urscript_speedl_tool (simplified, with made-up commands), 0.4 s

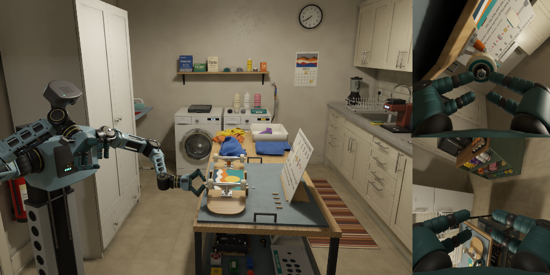R -343 345 935, 70 61 -37, -67 74 -6, 30, tips 19 -23 109, 19 23 109, -19 23 109, -19 -23 109. L -2 620 1405, 100 0 -9, 6 -81 58, 19, tips 19 18 109, 19 -17 109, -19 -17 109, -19 17 109. Base. Camera 738, 0 26 96, 100 1 0

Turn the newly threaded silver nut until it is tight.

right: speedl(in_tool([0.000, 0.000, 0.000, 0.00, 0.00, 0.00]), a=5)
right: rq_move(186)
right: set_thumb([0.000, 0.000, 0.000])
right: set_index([0.000, 0.000, 0.000])
right: set_middle([0.000, 0.000, 0.000])
right: set_ring([0.000, 0.000, 0.000])
left: speedl(in_tool([0.016, 0.035, 0.000, 0.00, 0.00, -2.14]), a=5)
left: rq_move(211)
left: set_thumb([0.000, 0.000, 0.000])
left: set_index([0.000, 0.000, 0.000])
left: set_middle([0.000, 0.000, 0.000])
left: set_ring([0.000, 0.000, 0.000])
set_base([0.000, 0.000, 0.000])
